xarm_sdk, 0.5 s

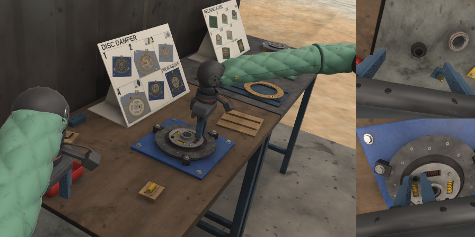R 609 -556 56, 1 0 -100, 10 99 0, 18. L 753 71 177, 0 0 -100, 0 100 0, 110. Camera 406 534 707, 22 -85 -48, -94 -32 12
right.set_servo_cartesian([609.1, -556.5, 55.7, -179.9, 0.3, 174.2])
right.set_gripper_position(142)
left.set_servo_cartesian([752.9, 71.1, 176.5, 179.9, -0.1, -180.0])
left.set_gripper_position(850)

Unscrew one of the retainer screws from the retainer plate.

right.set_servo_cartesian([609.2, -556.7, 54.3, -179.9, 0.2, 140.2])
right.set_gripper_position(135)
left.set_servo_cartesian([753.2, 70.8, 176.1, 179.9, -0.1, -180.0])
